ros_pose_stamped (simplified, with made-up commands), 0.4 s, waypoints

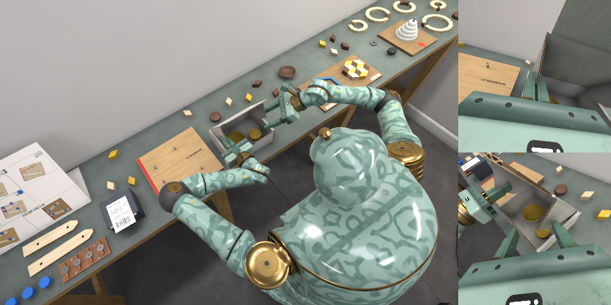R 510 -93 1025, 43 67 -61, 84 -55 -1, 68. L 548 89 1007, 99 4 -11, 4 -100 3, 2. Base. Camera 47 305 1829, 46 -21 -87, -55 -83 -9
right_pose: {position: {x: 0.5103, y: -0.0927, z: 1.0245}, orientation: {x: -0.789, y: -0.426, z: -0.387, w: 0.213}}
right_gripper: {position: 0.0677}
left_pose: {position: {x: 0.5478, y: 0.0889, z: 1.0066}, orientation: {x: -0.745, y: -0.028, z: -0.666, w: 0.002}}
left_gripper: {position: 0.0020}
base: {forward: 0.0000, left: 0.0000, turn_left: 0.000}

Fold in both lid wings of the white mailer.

right_pose: {position: {x: 0.4997, y: -0.1076, z: 1.0317}, orientation: {x: -0.770, y: -0.465, z: -0.371, w: 0.230}}
right_gripper: {position: 0.0676}
left_pose: {position: {x: 0.5440, y: 0.0884, z: 0.9993}, orientation: {x: -0.728, y: -0.027, z: -0.685, w: 0.003}}
left_gripper: {position: 0.0000}
base: {forward: -0.0001, left: 0.0004, turn_left: -0.001}
